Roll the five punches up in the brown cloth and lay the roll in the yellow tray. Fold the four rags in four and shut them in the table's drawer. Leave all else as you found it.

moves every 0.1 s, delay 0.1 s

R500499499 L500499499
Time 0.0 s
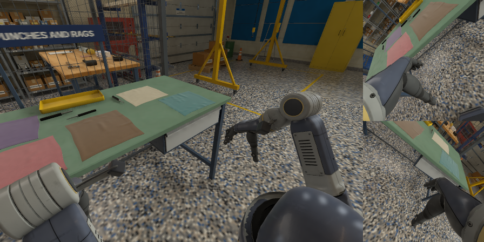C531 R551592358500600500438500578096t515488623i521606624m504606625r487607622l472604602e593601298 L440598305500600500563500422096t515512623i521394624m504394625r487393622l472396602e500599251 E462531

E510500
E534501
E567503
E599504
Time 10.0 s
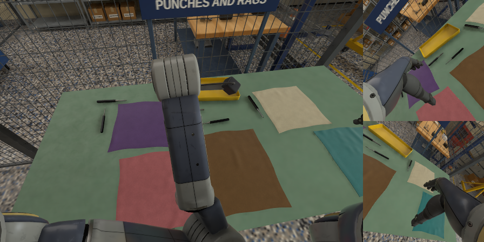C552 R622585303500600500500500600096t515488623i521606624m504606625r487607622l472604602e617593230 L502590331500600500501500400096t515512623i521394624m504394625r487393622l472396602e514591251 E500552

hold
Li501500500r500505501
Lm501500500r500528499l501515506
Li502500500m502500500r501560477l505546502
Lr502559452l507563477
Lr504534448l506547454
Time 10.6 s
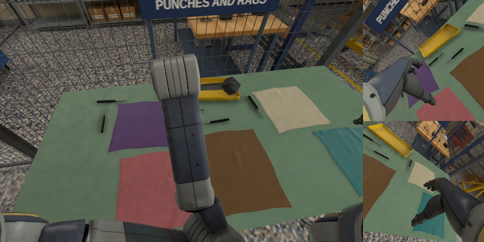C552 R622585303500600500500500600096t515488623i521606624m504606625r487607622l472604602e617593230 L502590331500600500501500400096t515512623i523395624m505394625r486441611l473429608e514591251 E500552

Lr502508467l504519458
Ll500500480
Lr500499497l501500496
Ll501500498
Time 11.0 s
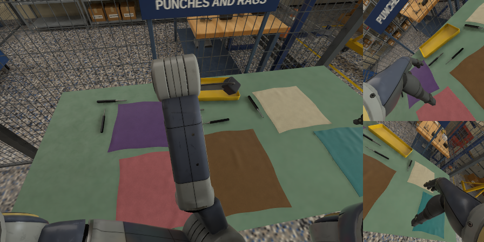C552 R622585303500600500500500600096t515488623i521606624m504606625r487607622l472604602e617593230 L502590331500600500501500400096t515512623i523394624m506394625r490460566l479462562e514591251 E500552

L499498501l501500498
L499496505502500500500l500499497
L500492509504501499500l500500499e498502509
L501489513505502499500l500500499e496503515
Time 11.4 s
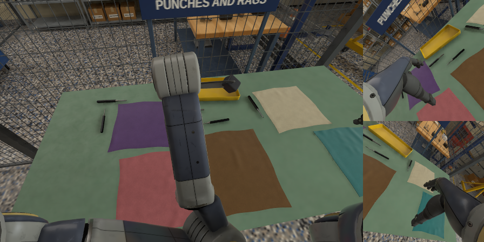C552 R622585303500600500500500600096t515488623i521606624m504606625r487607622l472604602e617593230 L502587334500600504500504400096t515512623i523394624m506394625r490459566l479461560e514591253 E500552

L501487518506502500500e495502518
L500484522507502500500e494502522
L500481525509502499500e492503525
L500479527510503500500e490503527
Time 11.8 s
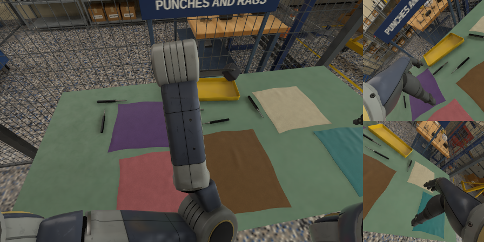C552 R622585303500600500500500600096t515488623i521606624m504606625r487607622l472604602e617593230 L503581343501599513497513401096t515512623i523394624m506394625r490459566l479461560e511592262 E500552

L499479530510503501500e487503530
L497479531510504502500e484504533
L496480532510504503500e480505534
L495481534510504503500e476504535
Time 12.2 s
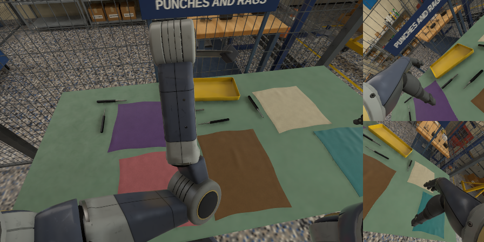C552 R622585303500600500500500600096t515488623i521606624m504606625r487607622l472604602e617593230 L502571360497596529490529405096t515512623i523394624m506394625r490459566l479461560e504593277 E500552

L493484534509505504500e472504535
L491489534508505505500e468505534
L488495534506504506500e464505533
L484501534504504507500e461504531
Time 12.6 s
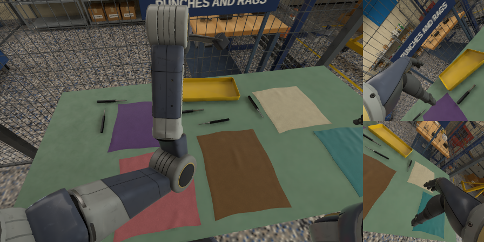C552 R622585303500600500500500600096t515488623i521606624m504606625r487607622l472604602e617593230 L499567374492592538482536409096t515512623i523394624m506394625r490459566l479461560e491595292 E500552

L480508533502504507500e457504528
L476515532500503507500e454504525
L470521531498502505500e452503522
L463523530496501503500e450501518
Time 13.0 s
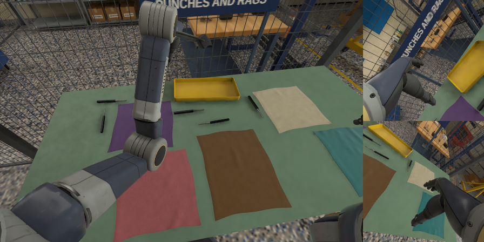C552 R622585303500600500500500600096t515488623i521606624m504606625r487607622l472604602e617593230 L489573388484591538474533409096t515512623i523394624m506394625r490459566l479461560e471596303 E500552

L457525528496500501500e450500514
L452528525495499499500e450500509
L447531521494498498500e450500505
L444532516493497497500e451499501
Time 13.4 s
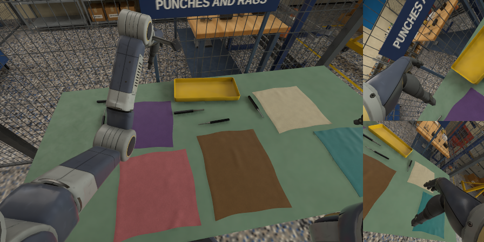C552 R622585303500600500500500600096t515488623i521606624m504606625r487607622l472604602e617593230 L468586400483594529475525406096t515512623i523394624m506394625r490459566l479461560e449596307 E500552

L442534511492495496500e453499497
L440534507492494496500e456499494
L440534502493493495500e458499491
L442533498493493495500e461499489
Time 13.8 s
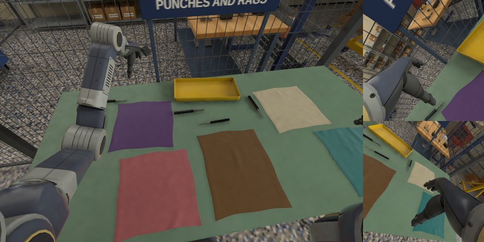C552 R622585303500600500500500600096t515488623i521606624m504606625r487607622l472604602e618593230 L440604403487598515486513402096t515512623i523394624m506394625r490459566l479461560e430595305 E500552

L444531494494492495500e466499488
L447528491494492494500e470499487
L452526489495492494500e473498487
L457523489496493495500e477499488
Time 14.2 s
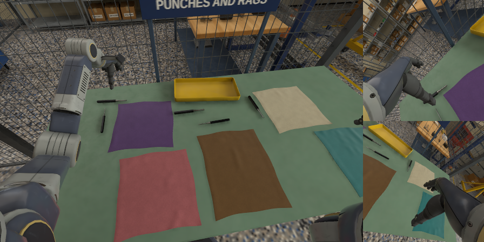C552 R622585303500600500500500600096t515488623i521606624m504606625r487607622l472604602e618593230 L418617399494600505499505400096t515512623i523394624m506394625r490459566l479461560e416595299 E500552

L463519489496494496500e482499489
L469515489497494497500e484498491
L476511491498495497500e488498492
L483508493499497498500e492499495
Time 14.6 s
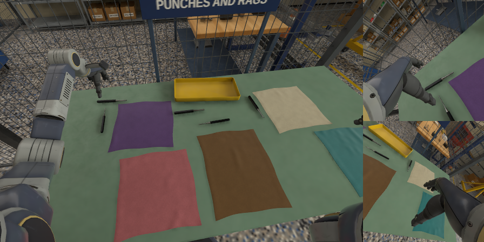C552 R622585303500600500500500600096t515488623i521606624m504606625r487607622l472604602e618593230 L406623395499600501507501400096t515512623i523394624m506394625r490459566l479461560e409595294 E500552

L490505495499498499500
L495502497
hold
hold
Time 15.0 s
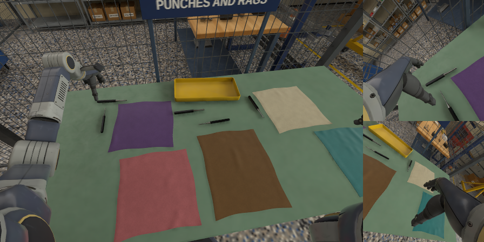C552 R622584303500600500500500600096t515488623i521606624m504606625r487607622l472604602e618593230 L404624394500600500508500400096t515512623i523394624m506394625r490459566l479461560e408595293 E500552

hold
hold
hold
L500498498
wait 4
Ri501500500r500495501
Rm501500500r500472499l501485506
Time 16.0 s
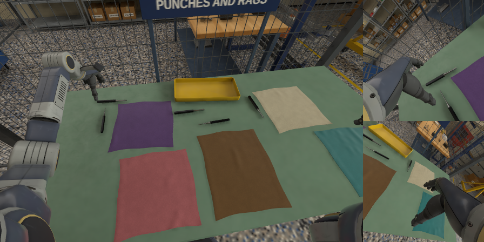C552 R622585303500600500500500600096t515488623i521606624m504606625r487606622l472604602e618593230 L405624394500600500508500400096t515512623i523394624m506394625r490459566l479461560e407595293 E500552

Ri502500500m502500500r501440477l505454502
Rr502442452l507437477
Rr505467448l506453454
Rr503492468l504482458
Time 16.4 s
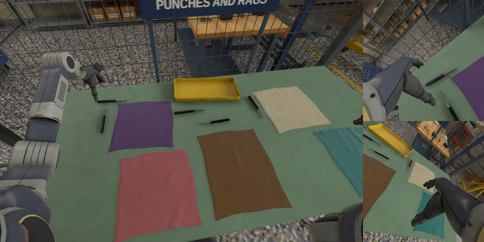C552 R622585303500600500500500600096t515488623i523605624m506606625r490542587l477546594e618593230 L405624394500600500508500400096t515512623i523394624m506394625r490459566l479461560e407595293 E500552

Rr500500488l500499479
Rl501500496
Rl501500497
R499499501l501500498
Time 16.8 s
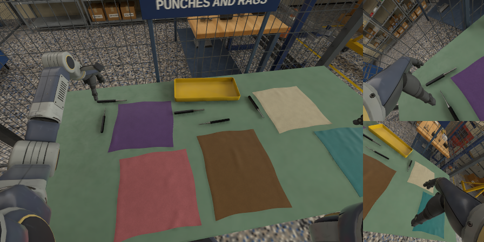C552 R622584303500600500500500600096t515488623i523606624m506606625r490540566l479538561e618593230 L405624394500600500508500400096t515512623i523394624m506394625r490459566l479461560e407595293 E500552

R499499504501500500500
R498498509502499499500l500501499e500503511
R497497514503499499500e500505517
R496497518504499499500e500506520
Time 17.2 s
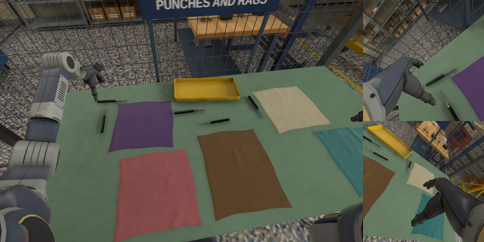C552 R622584307501600503499497600096t515488623i523606624m506606625r490540566l479539559e618594234 L405624394500600500508500400096t515512623i523394624m506394625r490459566l479461560e407595293 E500552

R495497521504498499500e499507523
R493496525505498499500e497508528
R491496529506498499500e495509531
R489497531506498500500e492510533
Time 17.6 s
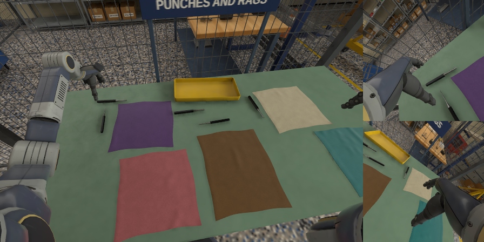C552 R619582319502599510496490599096t515488623i523606624m506606625r490540566l479539559e617597245 L405623394500600500508500400096t515512623i523394624m506394625r490459566l479461560e407595293 E500552

R487498533506498500500e489511535
R484499535506498500500e486511537
R480500536506498501500e482512538
R477502536505498502500e478512538
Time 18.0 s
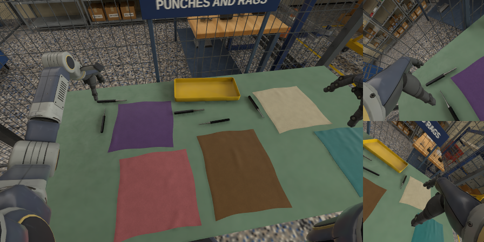C552 R611582337500598519492481598096t515488623i523606624m506606625r490540566l479539559e611602261 L405624394500600500508500400096t515512623i523394624m506394625r490459566l479461560e407595293 E500552

R475504536504498502500e475512536
R472507535504498502500e471512534
R469510534503498502500e467513532
R466513532501499502500e464513529
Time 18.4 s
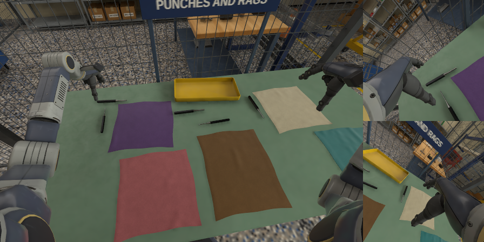C552 R600585351496597523490477597096t515488623i523606624m506606625r490540566l479539559e598607276 L405624393500600500508500400096t515512623i523394624m506394625r490459566l479461560e407595293 E500552

R464515529500499502500e463512525
R462518526499498502500e461512520
R461521522498498502500e460511516
R460523518497498501500e461511512 L500499499
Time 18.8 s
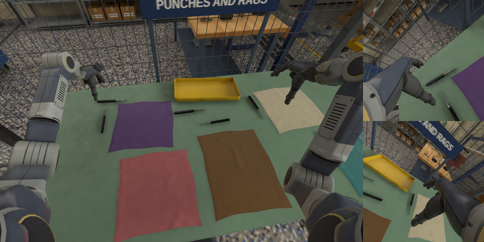C552 R583594363492597521489478597096t515488623i523606624m506606625r490540566l479539559e582612285 L405624393500600500508500400096t515512623i523394624m506394625r490459566l479461560e408595293 E500552

R460525514497498500500e462511508
R461525511496498500500e463509504
R463526508495498499500e466507501
R465526504495498498500e468507498
